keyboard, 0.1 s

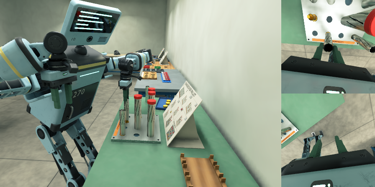R -274 226 608, 1 100 0, -40 0 -92, 44. L -85 362 1070, 0 100 1, -21 1 -98, 31. Base. Camera 542, 0 29 96, 100 -2 0

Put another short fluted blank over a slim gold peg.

L> f5 x31
